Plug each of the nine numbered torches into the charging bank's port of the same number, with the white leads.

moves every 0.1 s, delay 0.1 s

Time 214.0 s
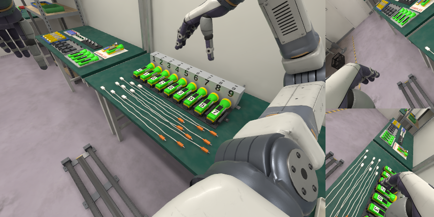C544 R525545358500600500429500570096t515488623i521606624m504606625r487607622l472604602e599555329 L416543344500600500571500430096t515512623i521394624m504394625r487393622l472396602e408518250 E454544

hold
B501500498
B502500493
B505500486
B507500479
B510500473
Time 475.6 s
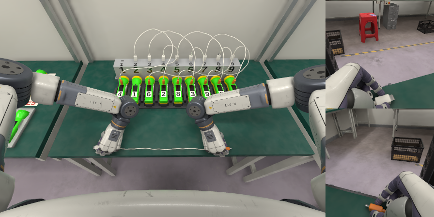C555 R566647301561579499499500400001t516534624i516557625m506543573r490540565l478539558e597566308 L435647303438579501502500600005t516468624i516441626m506456571r490460564l479461557e407563311 E500555

R500498500500500501500t500513496i502488496m500500497r500500497l501501497 L499498500501500500500t500482494i503518493m500500497
R500493500501501503500t500508498i501493498m500500497r500500497 L499494500501499499500t500481494i503519493m500500497r500500497l500500498
R500483500503503506500t500506498i501494498m500500497l500500498 L500484500502497498500t500484495i502517494m500500497r500500497l500500498
R501473500504505509500t501506498m500500497r500500497l500500498 L500473501504495495500t501490497i502511496m500500497l500500498
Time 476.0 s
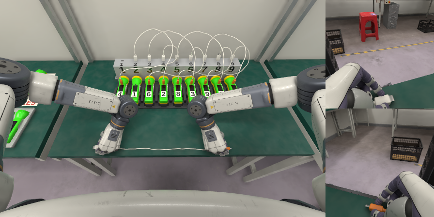C555 R566646301559581499498501400000t515535624i516558625m506544569r490540561l479540555e598565308 L435646303439579501501499600004t514468624i516442626m506456568r490460560l479460554e406562311 E500555

R500464502505506512500m500500497l500500498 L500463504507494493500t502491498i502509497m500500497r500499497l500499498
R498460504506508514500m500500497r500501497l500501498 L501457509509491491500m500500497l500499498
R495460507507510515500 L502458515510490490500
R493462510508512515500m500500497l500501499 L502462520511489489500m500499498r500499499l500499499
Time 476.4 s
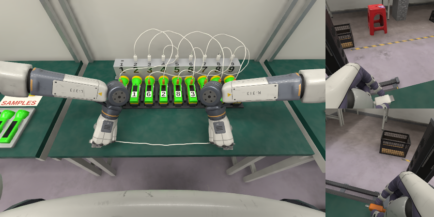C555 R565632302545589501488507401001t515535624i516558625m507544566r490540558l479540553e609557302 L436631306447585504491490599005t515469625i516441626m507456565r490459557l478459552e397553307 E500555

R491465512508512515500t501508498i501493498m500501498r500501499l500501499 L502466522511489489500
R490467513508512514500t501507498i501494498m500501498l500501499 L503467523511489489500
R489467513507512514500r499501499 L503468523511489489500
R490467513507512515500r499501499 L503468523511489489500e483484482
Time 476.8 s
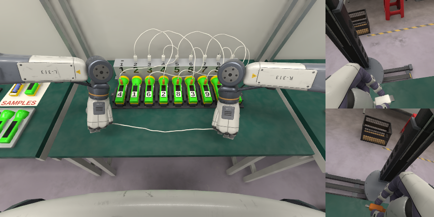C555 R561619307527596506470514406001t515535624i516558625m507545563r490541557l478541552e619550293 L437618314460591510474478594006t515469625i516441626m507455563r490458557l478458551e388545299 E500555

R490468512508512515500 L503469523510489489500e485485483
R490468512508512515500 L503470524511489489500
R489469513508512514500 L503472525511489489500
R489471515508512515500 L503475527511489489500
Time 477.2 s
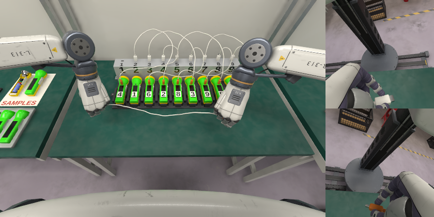C555 R556606312509599513452516414001t515535624i516558625m507545563r490542557l478542551e625546285 L439606324471594518456470585006t515469625i516441626m507455563r490458557l478458551e382539293 E500555

R488475517508512514500 L503480530511489489500
R487480519507513514500 L503484532511489489500
R485485522507513514500e505499492 L504487534511489489500
R484490526508513514500e504501494 L504490536511490488500
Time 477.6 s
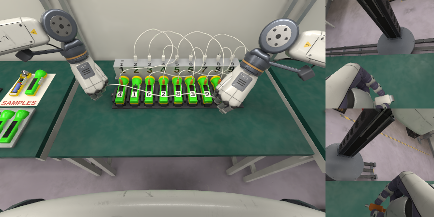C555 R550597319494597523435514425001t515535624i516558625m507545563r490542557l478542551e629545280 L441598336482594529440467572006t515469625i516441626m507455563r490458557l478458551e379538289 E500555

R483495529508514513500e502501497 L504494539512490488500
R482500532508514513500t501508497i501492497r500501499 L503498541512489489500t502488496i501511496r500499499
R481505534508514513500t501510497i501490496 L503501543511489489500t502486496i501513496
R480509538508515513500t502512496i502488495 L504503544511489489500t502485495i502515495
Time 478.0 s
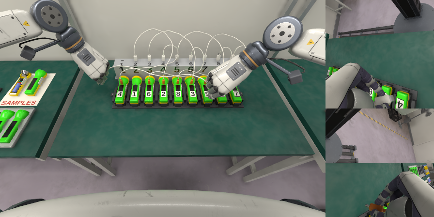C555 R543594331482592536421508439001t516535624i516558625m507545563r490542556l478542551e630545279 L443596351492591541425467558005t515468624i516441626m507455563r490458556l478458551e378540288 E500555

R479513539508515512500t502514495i502487495 L505506545511489489500t502484495i503517494e504507506
R478515541508515512500t502516495i502485495 L505506545512489489500t502482494i503519493
R477516541508515512500t502516494i503485494 L504506545512489489500t502481493i503519492
R477517541509515512500 L504506545512489488500
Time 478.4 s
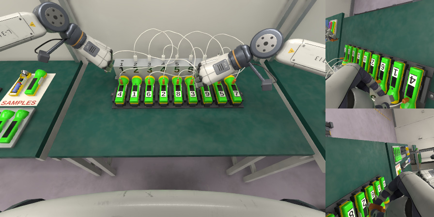C555 R535599347477584549410500457000t516536624i516558625m507545563r490543556l478542551e627550282 L445597369498585553413472541005t515468624i516441626m507455563r490457556l478458551e380543291 E500555

R473517540509515511500i503484494 L505506546512489488500
R467518539509514510500 L505506546512489489500
R461516534507512508500 L505506543511490490500
R457514526506510504500 L505506540510491490500
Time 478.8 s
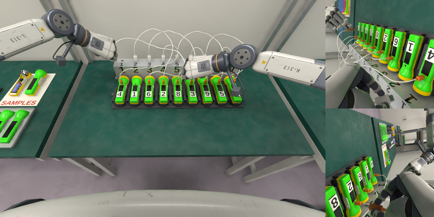C555 R524605364476575562404490475000t516536623i517558625m507545563r490543556l478542551e621555290 L447599388501576565405482524004t515467624i516441626m507455563r490457556l478458551e383548295 E500555

R456511518505508501500 L504506537510491490500
R454509511505505500500 L504508533509492491500
R454508508504504499500 L504512530509492492500
R453508508503504498500 L504518525508493493500
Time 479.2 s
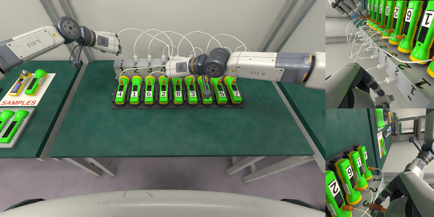C555 R507609371481570569402490484000t516536623i517558625m507545563r490543556l478542551e609552302 L449602402503568574401492511004t515467624i516441626m507455563r490457556l478458551e388555299 E500555

R448509510503505497500e459549517 L503524519507494494500
R443510511504505497500e450557514 L501526512505496496500
R441510510504505497500e444558509 L499522506503497497500t501487496i502514495
R444511510504505497500e440551505 L499513503502498498500t501492498i501509497
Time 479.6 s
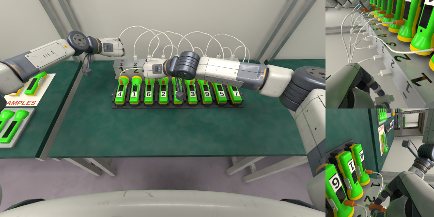C555 R487613375488568572401494489000t516536623i517558625m507545563r490543556l478542551e593569309 L449610409502562579400499503004t515467624i516441626m507455563r490457556l478458551e391563301 E500555

R448514510504505497500e440542501
R458521510505506497500e448532498
R473528510505505498500
R488529508505504498500
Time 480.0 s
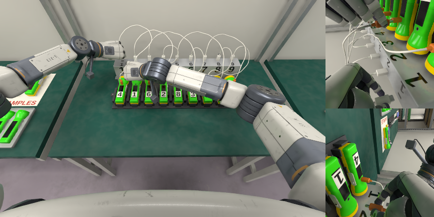C555 R469619379496565576400498497000t516536623i517558625m507545563r490543556l478542551e571585311 L449613410501561580400500502006t515469624i516441626m507455563r490457556l478458551e392566301 E500555

R497524506503503499500 L501500500
R499515503502502500500t502512496i502486494
R500507502t502507498i501491497l500500499e496510495
R500503500501500500500t501505499i500493498
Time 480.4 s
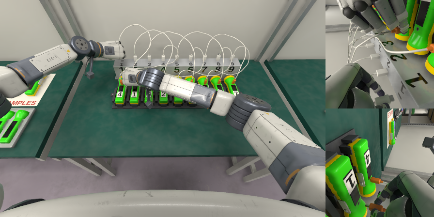C555 R467627382500562578400499500000t516536623i517558625m507545563r490543556l478542551e564592308 L449613410501561580400500502006t515469624i516441626m507455563r490457556l478458551e392566301 E500555

hold
hold
Ri501494498l501500501
hold
hold
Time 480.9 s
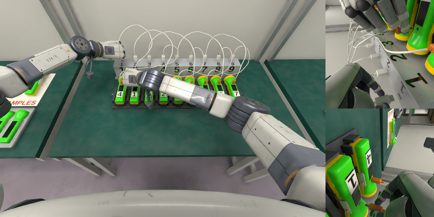C555 R467627382500561579400499500002t517535624i516558625m507545563r490543556l478542551e564594307 L449613410501561580400500502006t515469624i516441626m507455563r490457556l478458551e392566301 E500555

R500501500501500499500 L500502500
R499503500502500498500 L500504500501498499500
R499506500503500498500 L500506499501497499500
R499507499504500497500e495510494 L500508499501497499500
R499507499e495512493 L500508500
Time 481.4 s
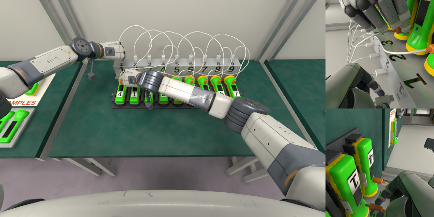C555 R467628382501560580400501500002t517535624i516558625m507545563r490543556l478542551e563594307 L449614410500560580400501500006t515469624i516441626m507455563r490457556l478458551e392567301 E500555

R499507500e496511493 L500508500500499499500
R501506501 L500506500
R501504501500500501500 L500504501499499499500
R502503501499500502500 L500502502495499499500
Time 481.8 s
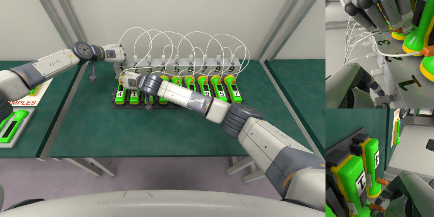C555 R467631382502558582400503500002t516535624i516558625m507545563r490543556l478542551e562598305 L449616410500560580400502498005t515468624i516441626m507455563r490457556l478458551e392569300 E500555

L499502503493499498500t502489497i502511497
R501503502499500501500 L500504501500500499500t502487496i502513496
R501503502t500508497i501491497 L500505498508500500500t502489497i502511497
Rt501510497i502489496 L499505497506500500500t502487496i502513495
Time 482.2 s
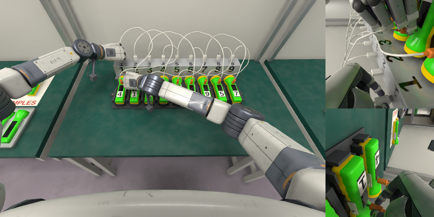C555 R467631382500558581400501500001t516535624i516558625m507545563r490543556l478542551e562599304 L449617410500563578400504497005t514468624i516441626m507455563r490457556l478458551e393568302 E500555

Rt501512496i502488495 L499502500500500500500t504486496i503515495
Rt501513496i502486495 L499502503497500500500t503484495i503517493
Rt502515495i503485494 L500502502t503482494i503519493
Rt502516495i503484494 Lt503481494
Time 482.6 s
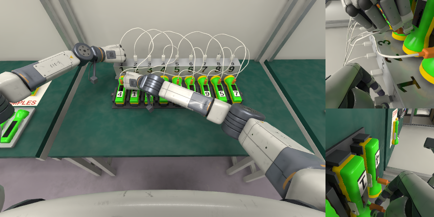C555 R467632382500558581400500500001t516535624i516557625m507545563r490543556l478542551e562599305 L449617410500560580400504497005t515468624i516441626m507455563r490457556l478458551e392569301 E500555

hold
hold
hold
R501503502497500500500 L499502503495499499500
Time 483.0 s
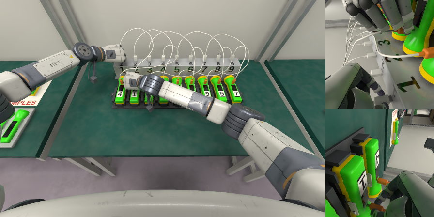C555 R467631382500558581400500500000t516536624i516558625m507545563r490543556l478542551e562599305 L449617410500560580400504497004t514467624i516441626m507455563r490457556l478458551e392569301 E500555

R501503503495500500500 L499503504490499497500
R501504504493500500500 L499503505487498497500
R501505504494500500500 L499505505488499497500
R501506503 L499506503495499498500
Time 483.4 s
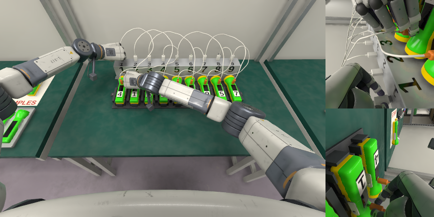C555 R467632383500562578400500500000t516536624i516558625m507545563r490543556l478542551e562597306 L449617411501568574400506495004t514467624i516441626m507455563r490457556l478458551e395568303 E500555

R501507501501500499500 L499508500503499499500
R501507500505501499500 L499509497511499500500t506482494i504520492
R501507499508501500500 L499509496514500501500
R502506501504500500500 L499508498508500501500
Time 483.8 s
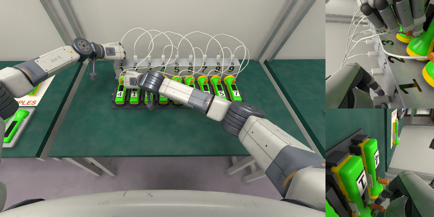C555 R467632383500562579400500500000t515536624i516558625m507545563r490543556l478542551e562597306 L449617411501567575401508494004t513467624i516441626m507455563r490457556l478458551e394569303 E500555

R502505502499500499500 L498506502499500500500
R502504504
hold
Lt507482494
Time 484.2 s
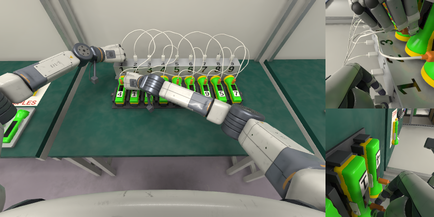C555 R467632382500559580400500500000t516537624i516558625m507545563r490543556l478542551e562599305 L449617411501562578401509495004t514467624i518441626m507455563r490457556l478458551e393571301 E500555

hold
hold
hold
R501502502 L499503501
R501500501t502511496i502488495e502496502 L499501500t505487496i500516494
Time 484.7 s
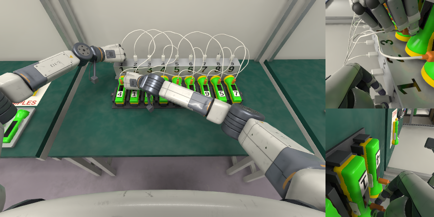C555 R467632383500559580400500500000t516536624i516558625m507545563r490543556l478542551e562599305 L449617411501563578401509495004t514467624i519441626m507455563r490457556l478458551e393571301 E500555

R500499501t500504499i500496499 L500499500t502495499i500505499
R500498500t500499500i500501500 L500498500t499501500i500499500
Rt500497500i500503500 L501498500t499503500i501497500
R500496500t500497500i500503500 L501497500t499505500i500495500
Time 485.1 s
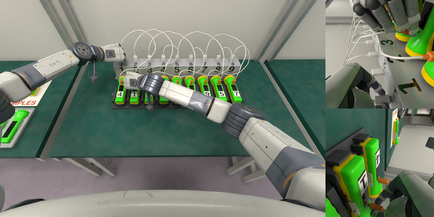C555 R468632382500560580400500500001t516536624i516559625m507545563r490543556l478542551e562598305 L449617410501563578401509494005t515468624i518440626m507455563r490457556l478458551e392570300 E500555

R499491502 L501491502t500506500i499493499m500501505r500500503l501502502
R499487503t499504500i500496500m500499511r500497510l501497509 L500485503t501495500i498505499m500501511r500502510l501503509
R499487504i500496500 L500484503t501494500l501502508
R499489503i500495500 L500488502i499505500
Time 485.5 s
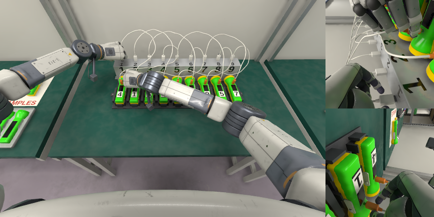C555 R467629383500560580400501500005t516533624i516561625m507544565r490542558l479541553e562597305 L450614410501563578401509494012t514473624i517435626m507456568r490458559l479460554e392568301 E500555

Rt500501500i500499500 L501494501t500495500i500506500
Rt501506498i501493498m499500500r500500499l500501499 Lt500496500i500505500
Rt501513496i502487495m500500497r500500497l500500497 Lt500496500i500506500
Rt499503500i500496500m500500501r500500501l500501500 L500501500t500495500i501506499
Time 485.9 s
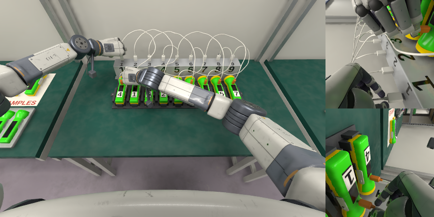C555 R467626383500560580400500500000t515537624i516556625m506544574r490540566l479539560e562595306 L450611411501563578401509494000t515465624i516444626m507456574r490459566l479461559e392566301 E500555

R500501500t499498501i499501501l500500501 Lt500495500i501506499
Rt500503499i501496499m500500501r500500501l500500501 L500502500t500495500i501506499
Rt501513495i502488495m500500497r500500497l500500497 L499504500t500494500
Rt502517493i503484493l501500497 L498506500t500493499i501506498
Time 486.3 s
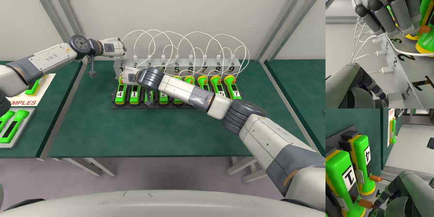C555 R467626383500560580400500500000t515539624i516554625m506544574r490540566l478539559e562596306 L450611411501563578401509494000t515461625i516447626m507456574r490459566l479461559e392566301 E500555

Rm500500497r500500497 L497507500t500494498
Rt501514495m500500497r500500497l501501498 L497509500t501489495i502515495m500500498r500500498l500500498
Rm500500497l501501498 L498508500t503483493i504520492m500500497r500500497
Rm500500497r500500497l501501498 Li504521492m500500497l501500497
